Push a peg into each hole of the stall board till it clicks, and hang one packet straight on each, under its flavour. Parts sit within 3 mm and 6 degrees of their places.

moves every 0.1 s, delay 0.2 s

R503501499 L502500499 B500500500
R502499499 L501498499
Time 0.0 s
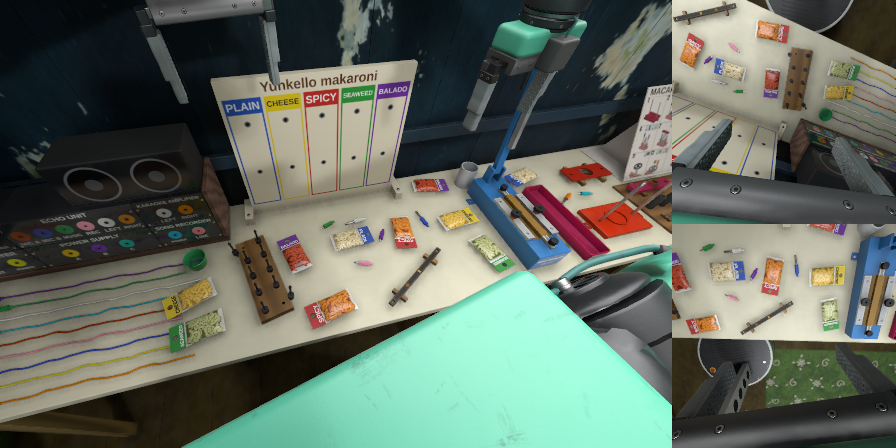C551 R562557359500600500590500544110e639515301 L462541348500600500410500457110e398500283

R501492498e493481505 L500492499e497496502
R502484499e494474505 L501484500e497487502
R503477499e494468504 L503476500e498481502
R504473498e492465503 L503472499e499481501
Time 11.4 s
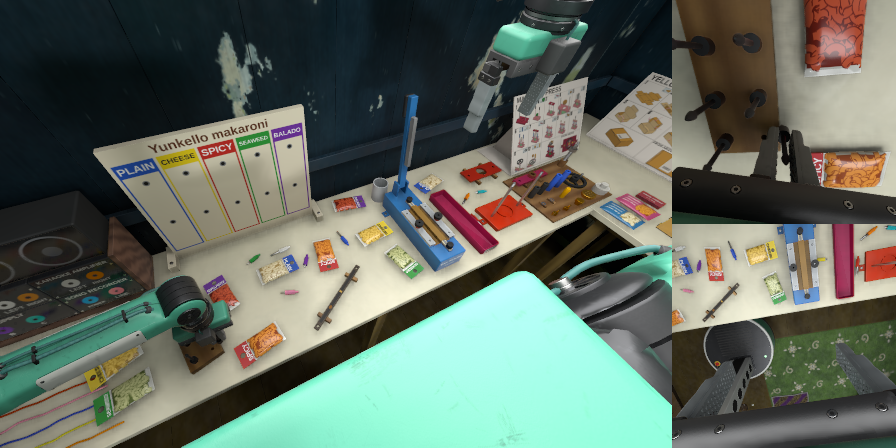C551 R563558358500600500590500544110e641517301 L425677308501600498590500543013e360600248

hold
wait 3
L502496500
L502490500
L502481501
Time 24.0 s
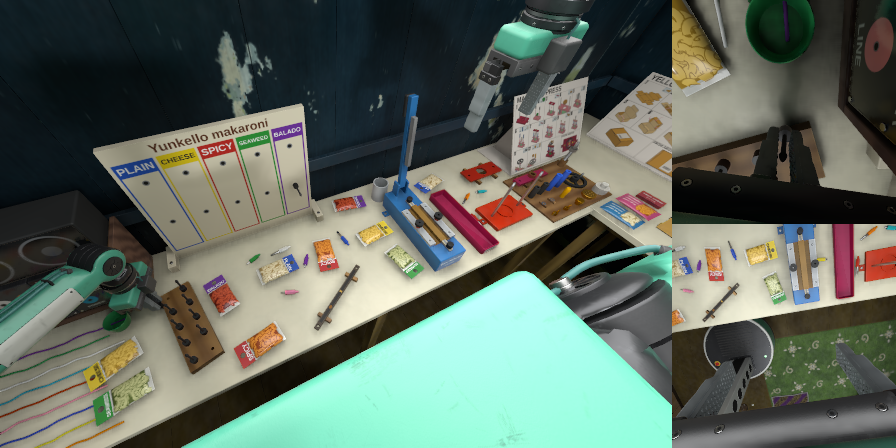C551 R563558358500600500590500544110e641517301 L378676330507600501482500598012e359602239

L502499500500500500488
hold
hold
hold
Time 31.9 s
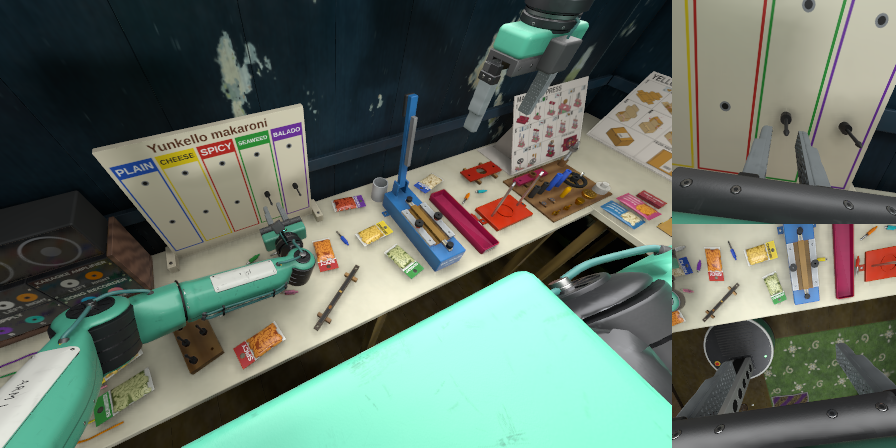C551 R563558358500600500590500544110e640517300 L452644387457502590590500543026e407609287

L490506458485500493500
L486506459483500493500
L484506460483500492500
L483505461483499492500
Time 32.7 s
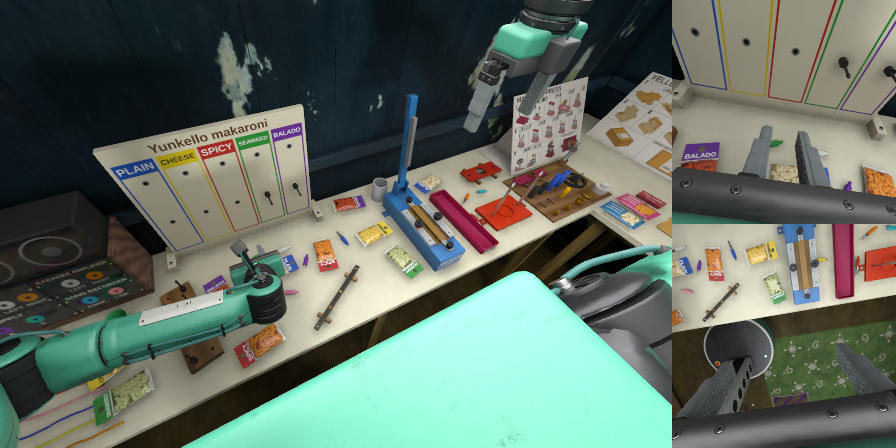C551 R563558358500600500590500544110e640517301 L442648353463549579590500543026e383609271

L481506463482499492500
L482506464482499492500e470485473
L483507464482500492500e471483473
L482507464483500491500
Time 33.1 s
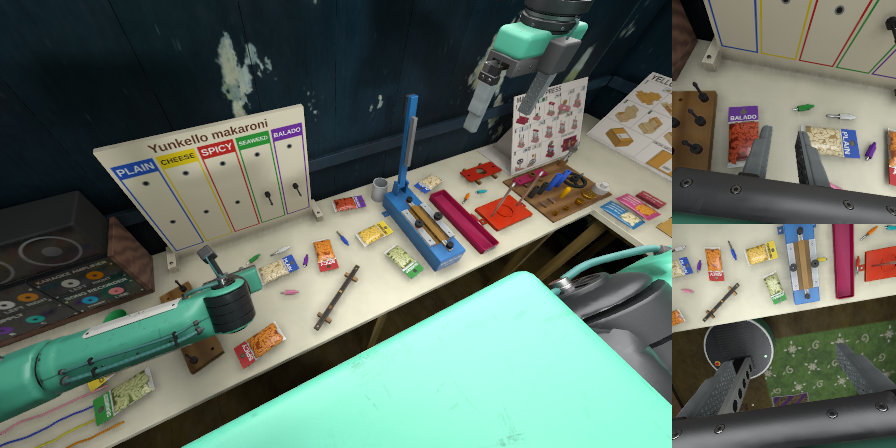C551 R563558358500600500590500544110e640517301 L434650337470571563590500543026e372605261

L482508464483500491500
L482508464482500492500
L482509464482500492500
L483511464482500492500
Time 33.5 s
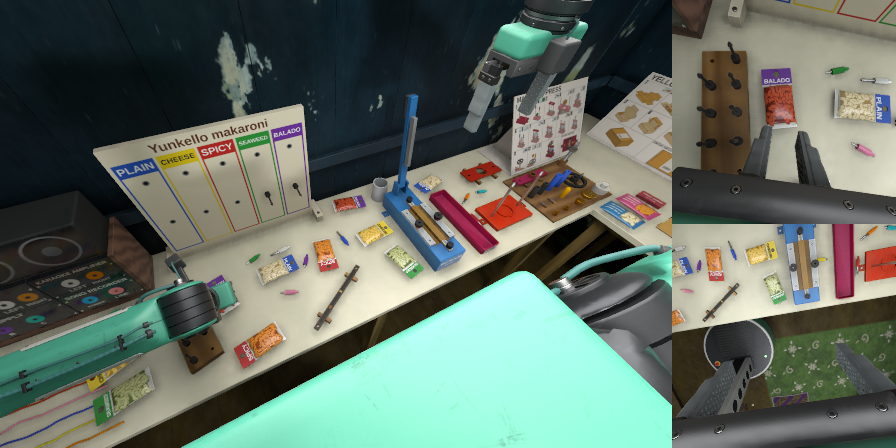C551 R563558358500600500590500544110e640517301 L426653322480588544591499542026e362599250

L483512464482500492500
L484513465482500492500
L485513468484500493500
L488511472487500494500
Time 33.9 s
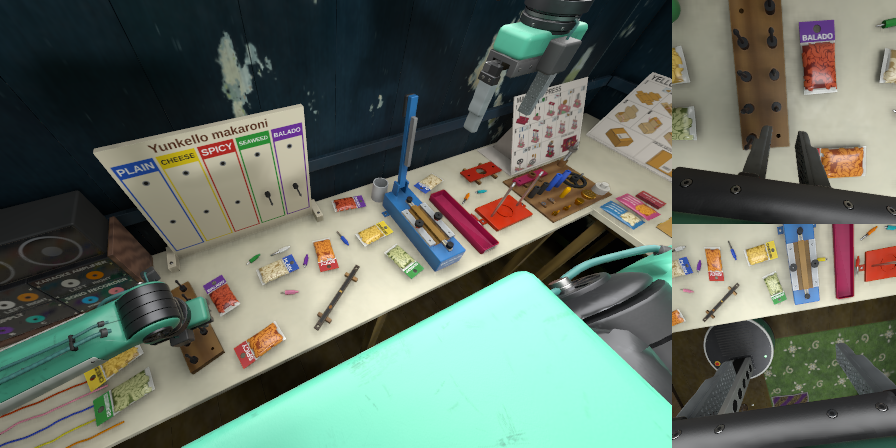C551 R563558358500600500590500544110e641517301 L418657307491598519591500542026e354594239

L492508480490500496500
L495506488494500497500
L499503494497500499500
hold
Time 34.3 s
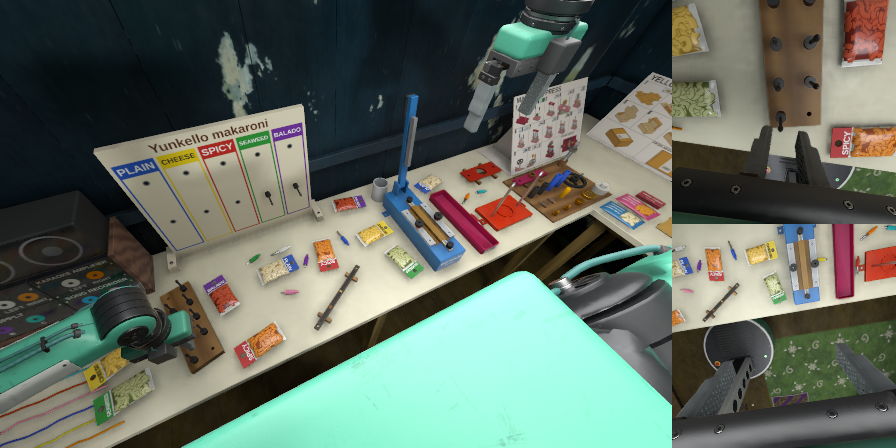C551 R563558358500600500590500544110e641517301 L413661297500600502591500543026e351591231

hold
hold
L501505500
L501512500500500500488
L502521500
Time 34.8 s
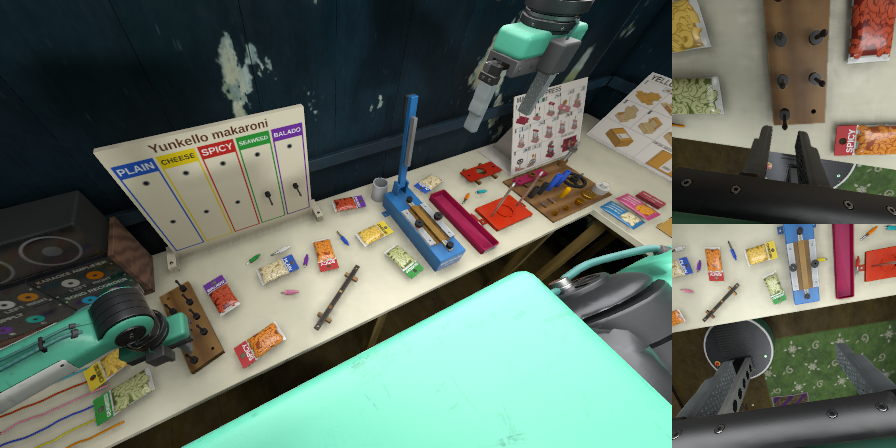C551 R563558358500600500590500544110e641517301 L413662296500600501590500543026e351591230

L502527501499500500491
L502527500
L501523500500500501500
L502516499
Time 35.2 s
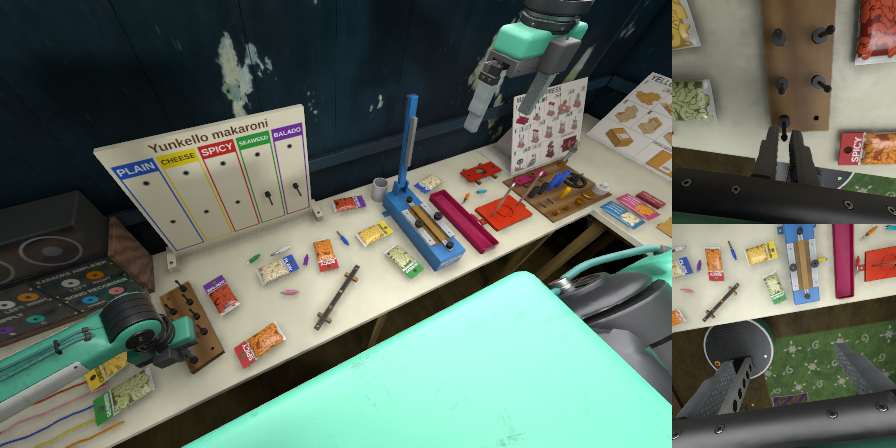C551 R563558358500600500590500544110e641517301 L413670297501600500590500543013e352594231

L502509499
hold
hold
L501500500500500500487
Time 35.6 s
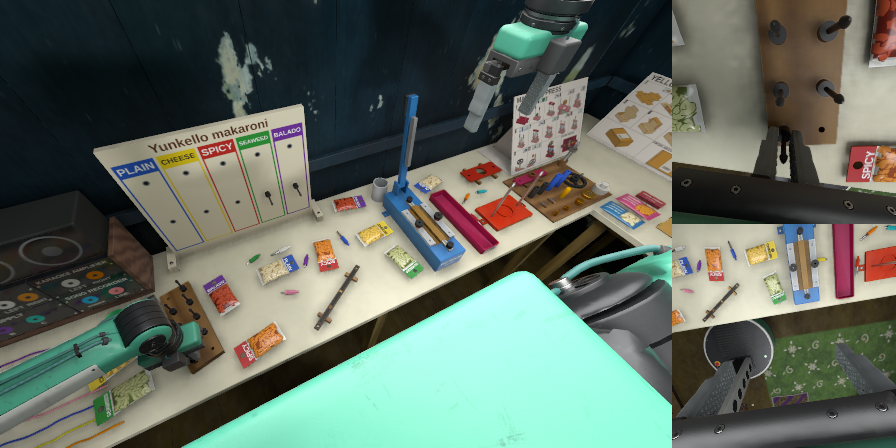C551 R563558358500600500590500544110e641517301 L413677297500600500590500543013e354597231

hold
hold
hold
hold
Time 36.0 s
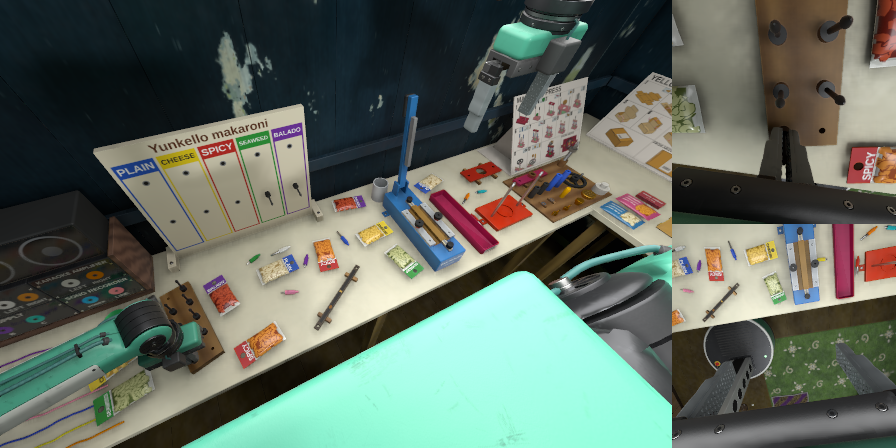C551 R563558358500600500590500544110e641517301 L412677297500600500590500543005e354597231

hold
L502496499
L502490499
L501480500
L501471502501500501500
L502464508504500502500
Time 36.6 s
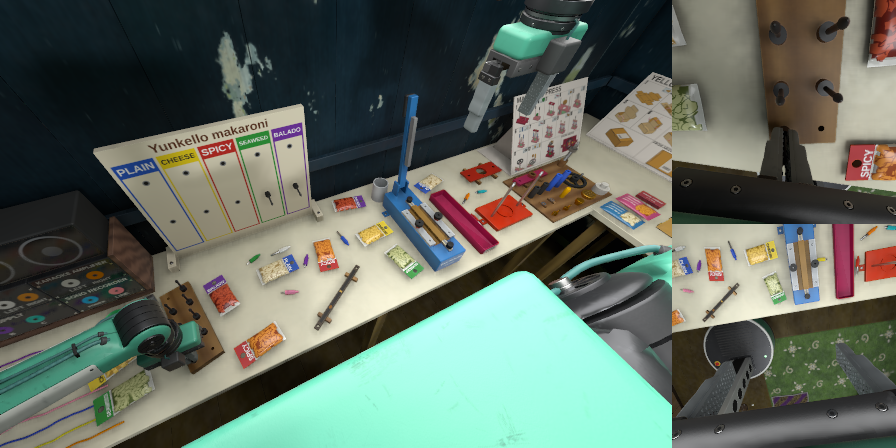C551 R563558358500600500590500544110e641517301 L413675297500600500590500543004e353596231

L504461514508500504500
L505462523512500506500
L507465529514500507500
L508470532516500508500
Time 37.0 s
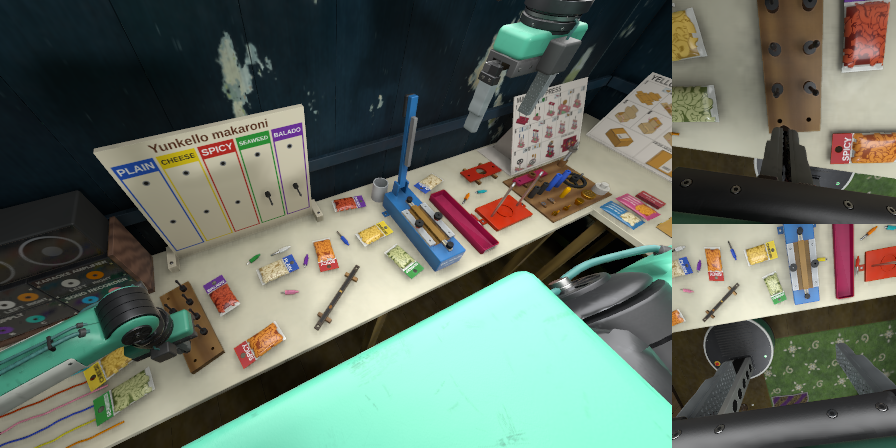C551 R563558358500600500590500544110e641517301 L413661300497600506590500543004e351591232

L508474533518500509500
L509480533518500509500
L510484533518500508500
L510489533518500508500
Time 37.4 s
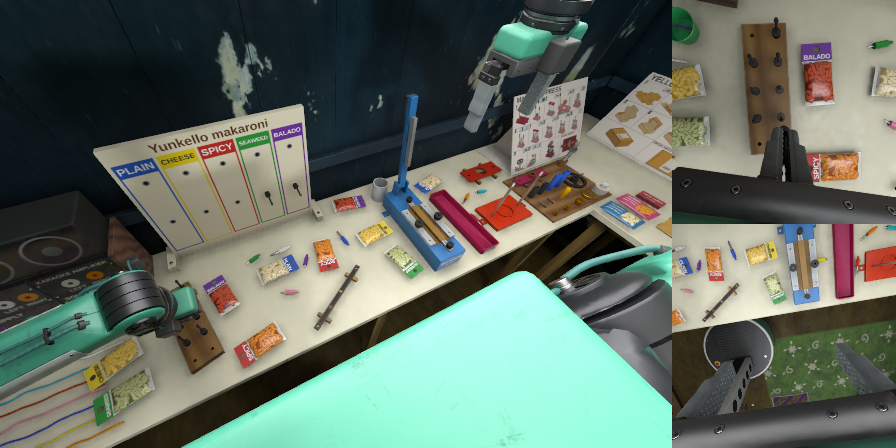C551 R563558358500600500590500544110e641517301 L415647313486595528590500543004e353590239

L510492532518500509500
L511496532518500509500
L512498532519500509500
L512501532519500509500
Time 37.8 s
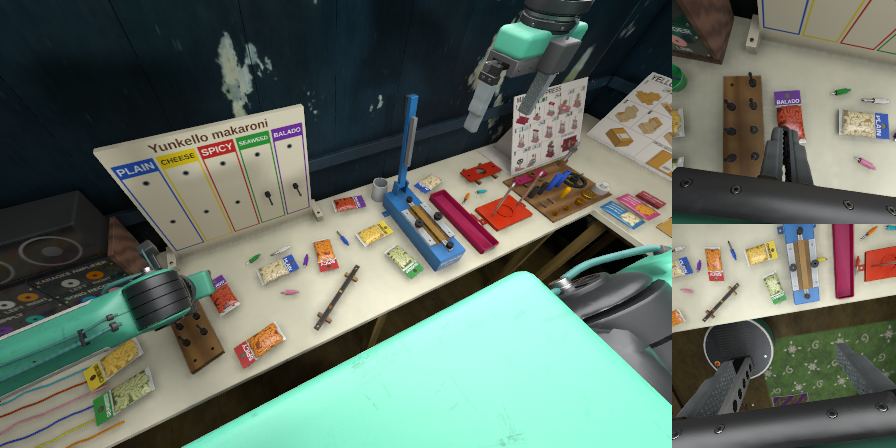C551 R563558358500600500590500544110e641517301 L419642327475582551590500543004e357593248

L512502533518501509500
L512504534518501508500
L512505534518500508500
L512505534518500509500e519512517
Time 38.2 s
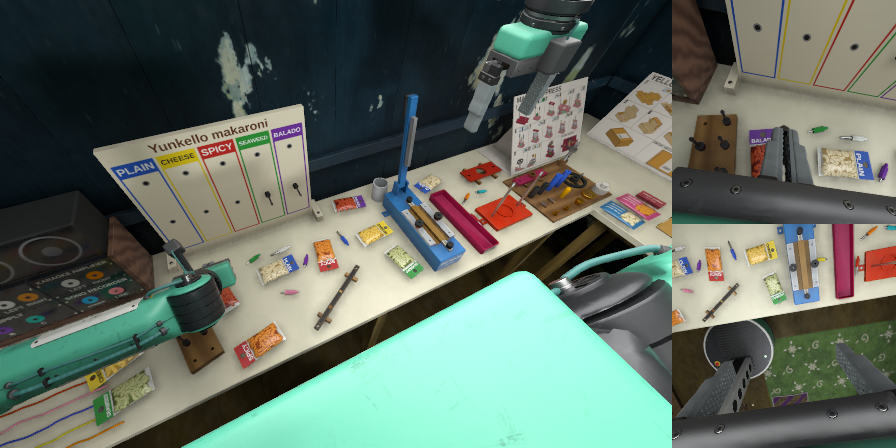C551 R563558358500600500590500544110e640517301 L423642341466562571590501543004e364600255

L513504535518500509500
L513503537518500509500
L512503538518500508500
L511502539518501508500
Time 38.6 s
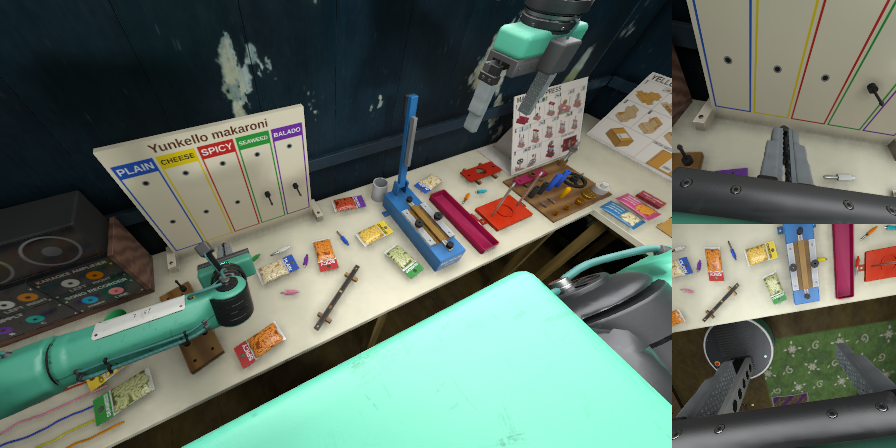C551 R563558358500600500590500544110e640517301 L427643354460540582590501543004e374606263

L510501539516501508500
L506499535513500506500
L503499529509500504500
L500499520505500502500
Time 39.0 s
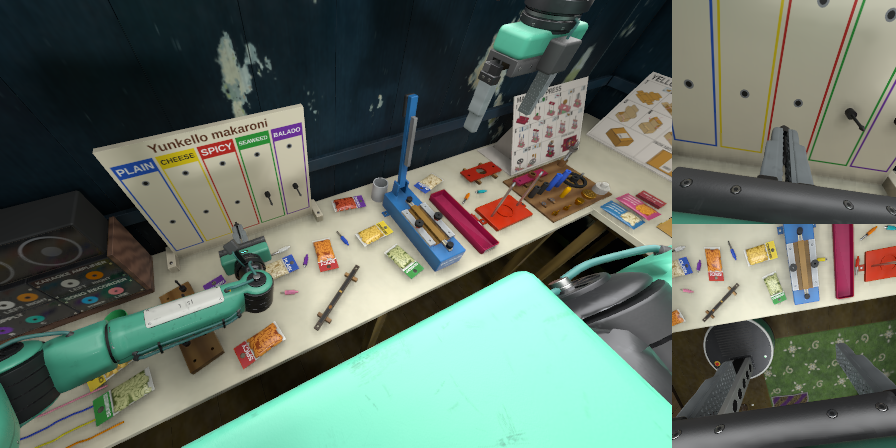C551 R563558358500600500590500544110e640517300 L431644372457510590590501543004e385610271

L498500512502500501500
L498500505
hold
hold
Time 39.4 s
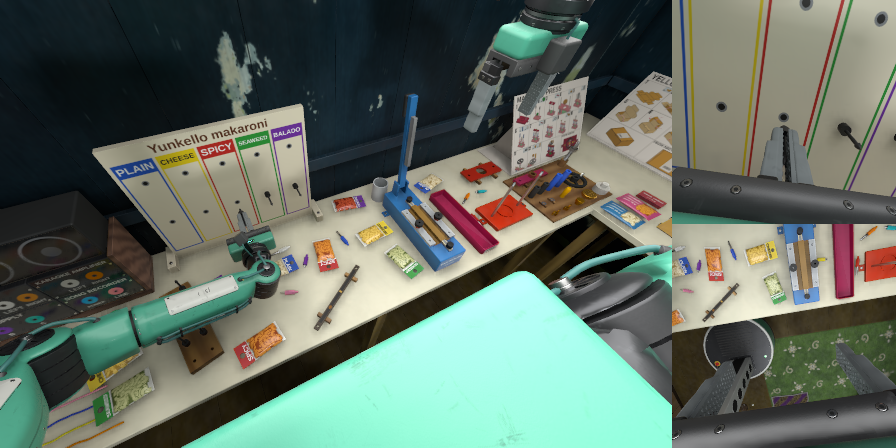C551 R563558358500600500590500544110e640517300 L431644382457500590590500543004e391611275

hold
L500500503e500496503
L498500506
L497500510
L497500511
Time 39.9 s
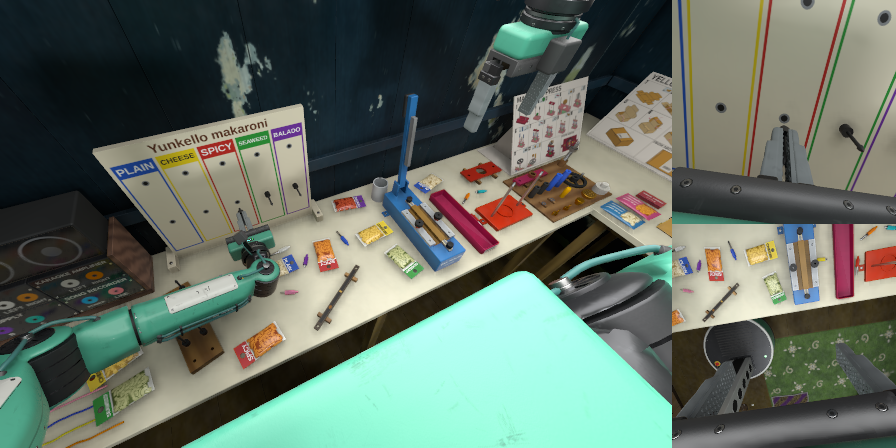C551 R563558358500600500590500544110e640517300 L431644383457500590590500543004e391610276

L496499510
L497500509
L497500508
L497500508
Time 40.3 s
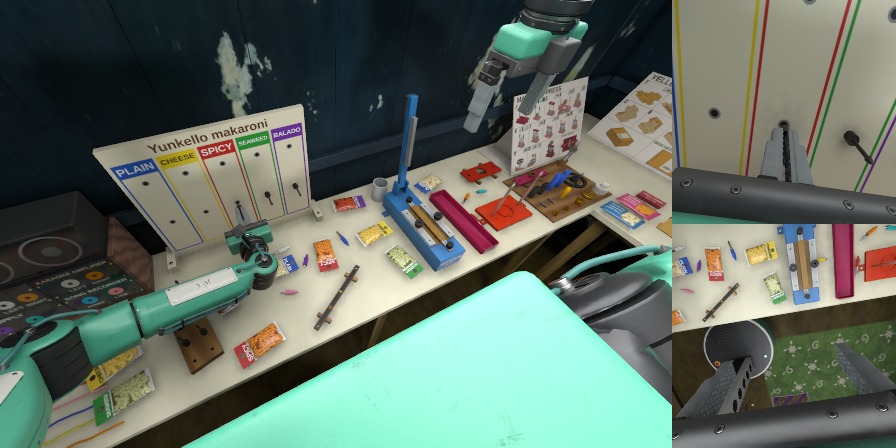C551 R563558358500600500590500544110e640517300 L429644387457500590590500543004e392609278

L497500508
L496500509
L497500508
L497500508
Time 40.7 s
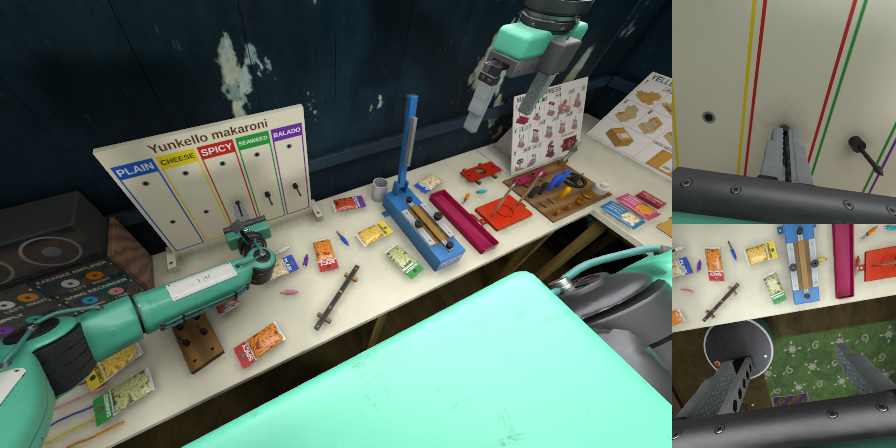C551 R563558358500600500590500544110e640517301 L427644391457500590590500543004e393609279

hold
hold
hold
L499500503
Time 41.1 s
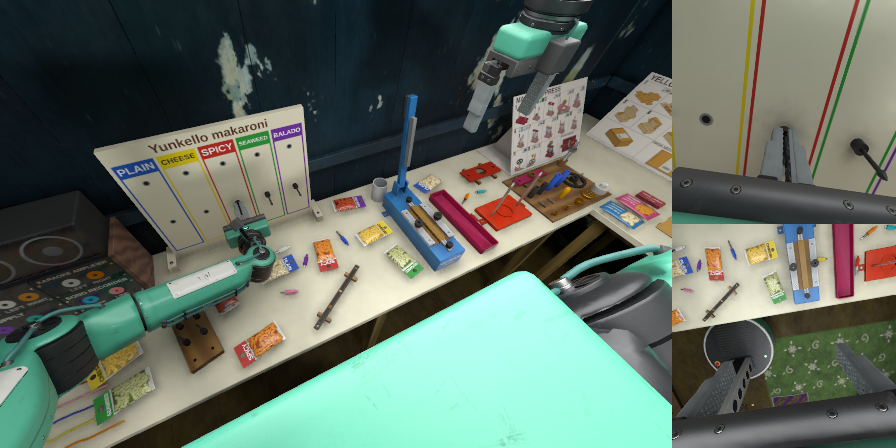C551 R563558358500600500590500544110e640517301 L426644393457500590590500543004e393609280

L500500500500500500522
L501500500
hold
hold
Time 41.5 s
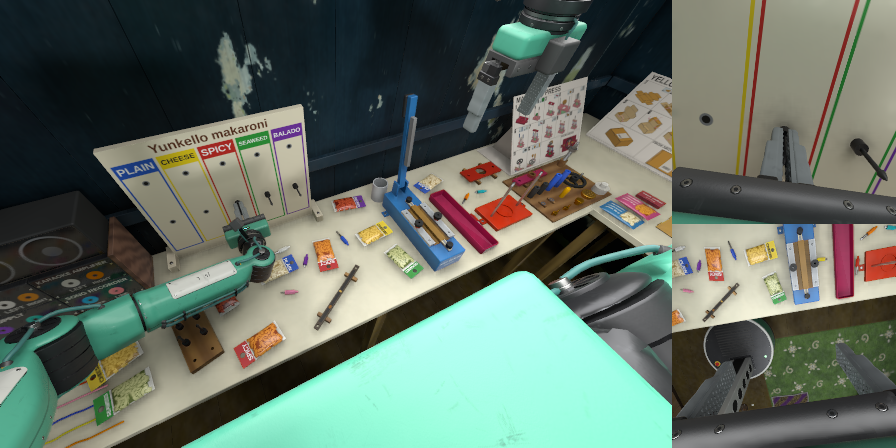C551 R563558358500600500590500544110e640517301 L427644392457500590590500543006e393609279

L502499498
L503499495
L505500490
L510501480
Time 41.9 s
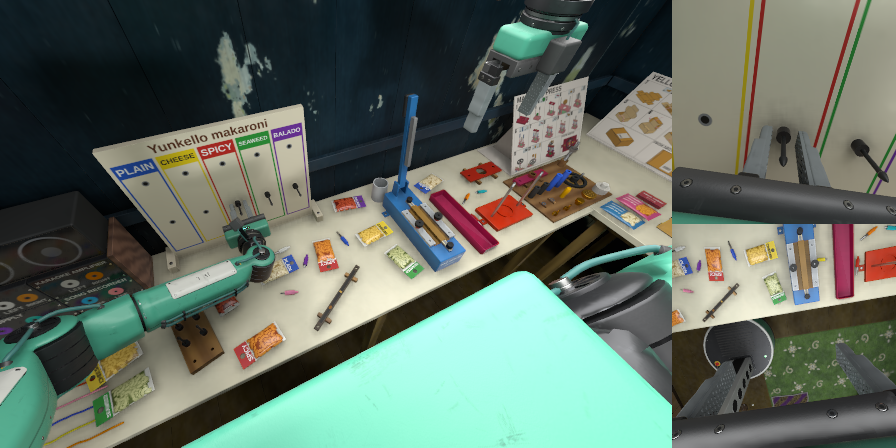C551 R563558358500600500590500544110e640517300 L427644392457500590590500543026e393609279

L515500471e493504492
L516501463498500500500e490504489
L515502460496500498500e487505485
L509504461492500496500e483503483
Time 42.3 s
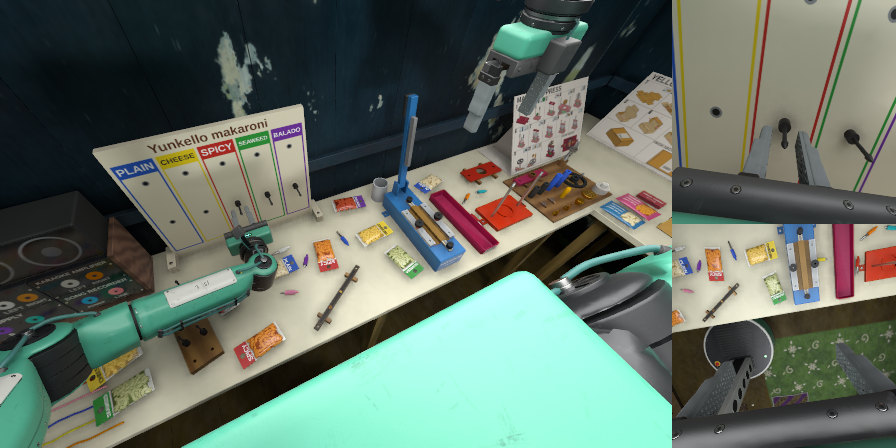C551 R563558358500600500590500544110e640517300 L429644386457501590590500543026e391610276

L503505464488500494500
L497506468485500493500
L495506470483500492500
L494506471482500492500
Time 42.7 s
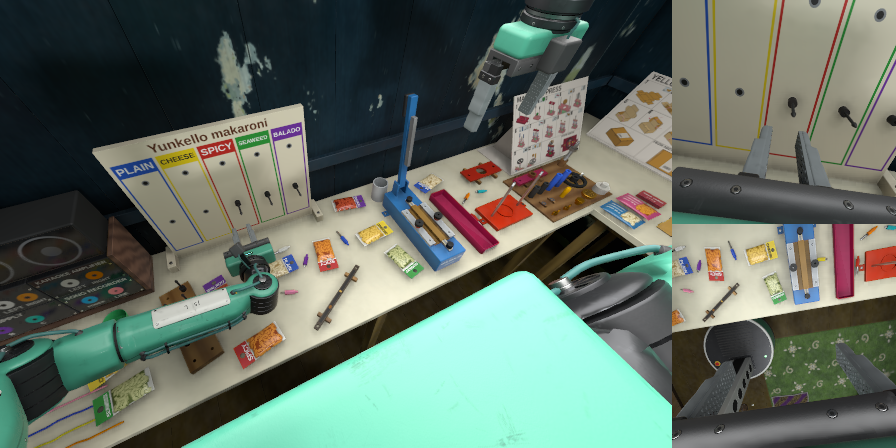C551 R563558358500600500590500544110e640517300 L433645368458513590590500543026e384611270

L493505472483500492500
L492506473483500492500
L492505474482500492500
L492505474482500492500
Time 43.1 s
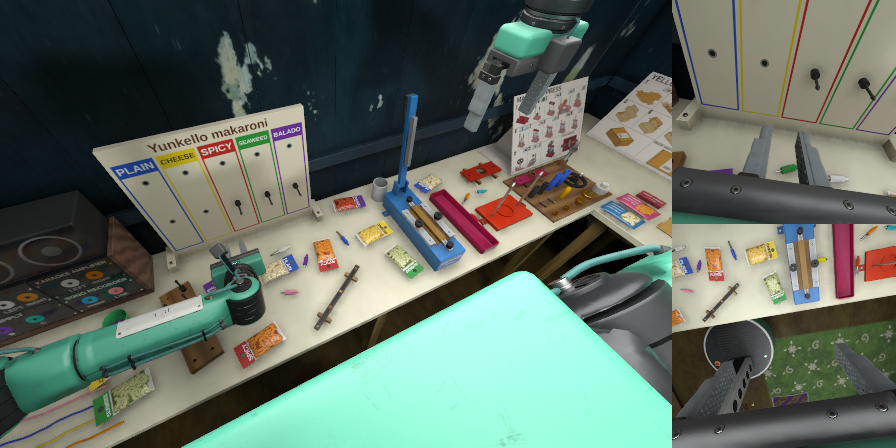C551 R563558358500600500590500544110e640517301 L430647356461540583591500543026e376608263

L492505474483500492500
L491506475483499492500
L491506475482500492500
L491507475482500492500
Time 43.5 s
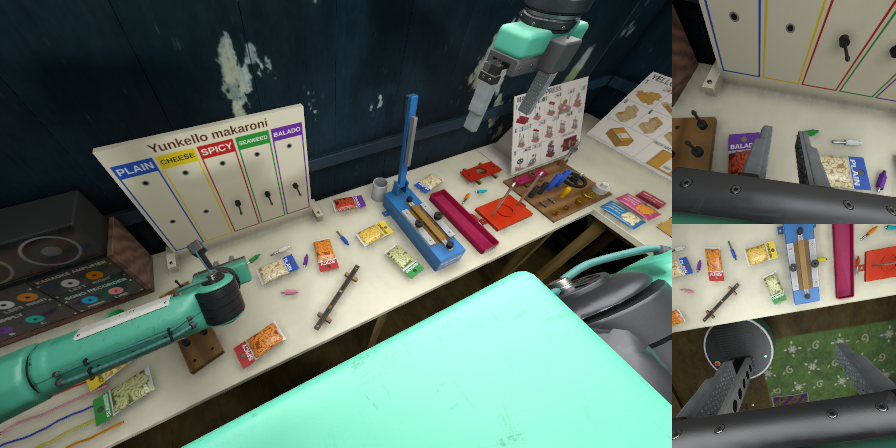C551 R563558358500600500590500544110e640517301 L426649345467564570591500542026e369604258

L491507475482500492500
L491508476482500492500
L491509475482500492500
L492510475483500492500
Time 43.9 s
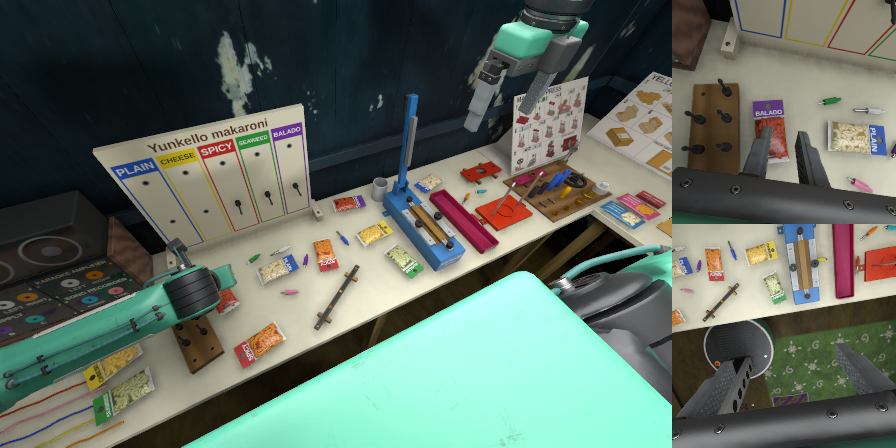C551 R563558358500600500590500544110e640517301 L422652335476583551590500543026e363599252

L491511475483500492500
L491512475482500492500
L492512475482500492500
L493512477484500493500
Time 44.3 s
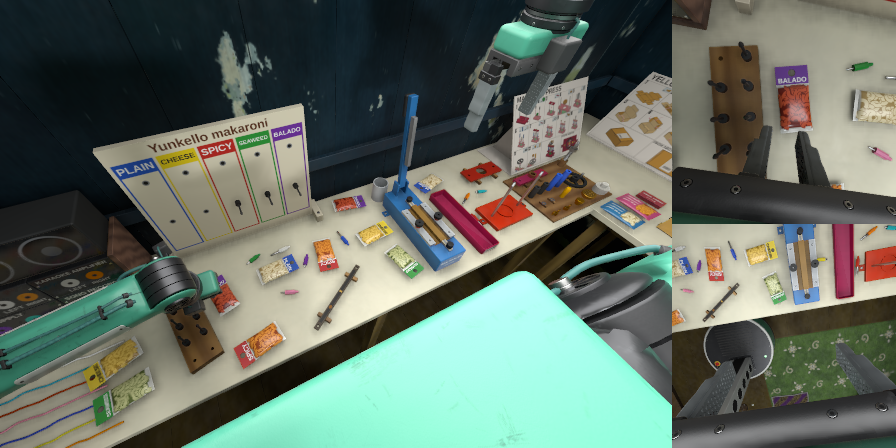C551 R563558358500600500590500544110e640517301 L418656325487595529591500542026e358596247

L495511480487500494500
L497509486490500496500
L498506491494500497500
L500503495497500499500
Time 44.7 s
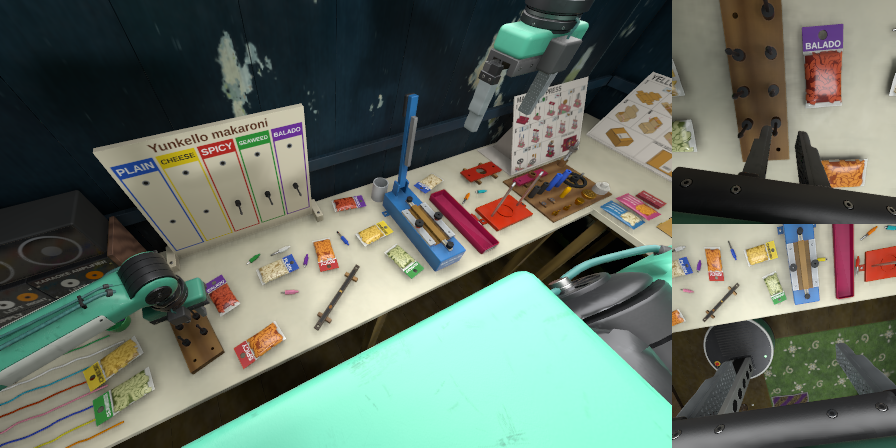C551 R563558358500600500590500544110e641517301 L414661315497600506591500542026e356594243

L501501498
hold
hold
L501505500
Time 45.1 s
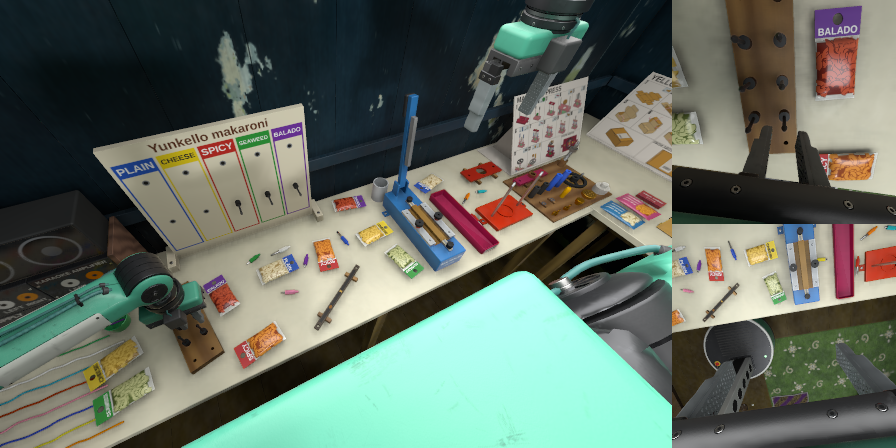C551 R563558358500600500590500544110e641517301 L413662313500600500591500543026e356594243

L501511500500500500488
L502520499
L502526499500500500488
L501527500e504507501
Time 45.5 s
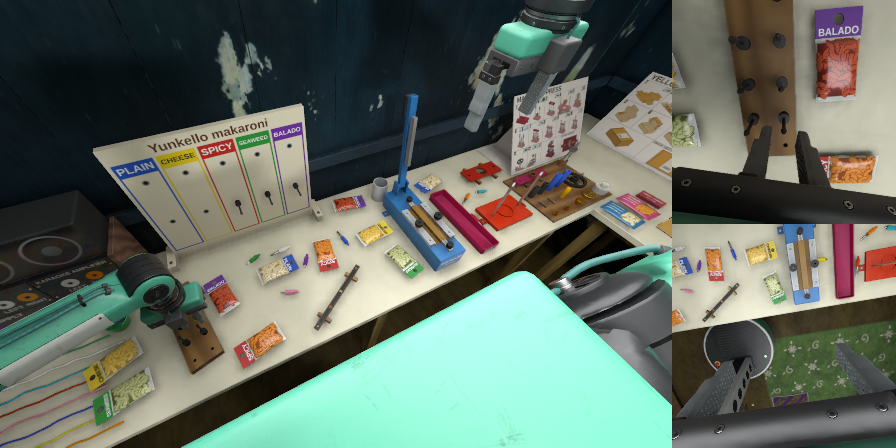C551 R563558358500600500590500544110e641517301 L413664313500600500590500543024e356595243

L501523500
L501515500
L502509499
hold
